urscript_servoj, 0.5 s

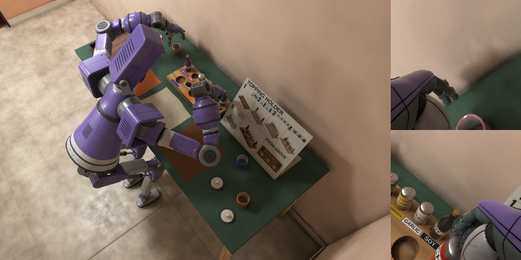R joints 94 59 -31 133 67 -103 48, 469 -216 163, 0 -1 -100, 99 12 0, 33, tips 15 22 124, 24 70 125, 6 70 125, -10 43 56. L joints 121 65 -79 98 68 -66 36, 612 320 98, 0 1 -100, -100 0 0, 85, tips 15 3 124, 24 -97 126, 7 -97 125, -10 -40 66. Torso joints 277. Base. Camera -140 -892 1367, 31 42 -85, 80 -60 -1
servoj([1.6444, 1.0219, -0.5367, 2.3166, 1.1607, -1.7893, 0.8394]) # right
rq_move(168) # right
set_thumb([0.015, 0.022, 0.124]) # right
set_index([0.024, 0.070, 0.125]) # right
set_middle([0.006, 0.070, 0.125]) # right
set_ring([-0.010, 0.043, 0.056]) # right
servoj([2.1200, 1.1298, -1.3833, 1.7019, 1.1893, -1.1583, 0.6239]) # left
rq_move(29) # left
set_thumb([0.015, 0.003, 0.124]) # left
set_index([0.024, -0.097, 0.126]) # left
set_middle([0.007, -0.097, 0.125]) # left
set_ring([-0.010, -0.040, 0.066]) # left
set_torso([0.277])
set_base([0.000, 0.000, 0.0000])

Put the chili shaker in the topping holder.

servoj([1.9336, 0.8169, -0.9294, 2.3246, 1.0960, -1.8110, 1.1379]) # right
rq_move(207) # right
set_thumb([0.017, 0.043, 0.119]) # right
set_index([0.023, 0.059, 0.123]) # right
set_middle([0.006, 0.060, 0.123]) # right
servoj([2.1521, 1.1324, -1.4269, 1.7013, 1.1997, -1.1425, 0.6295]) # left
rq_move(28) # left
set_ring([-0.010, -0.040, 0.065]) # left
set_base([0.000, 0.000, 0.0001])
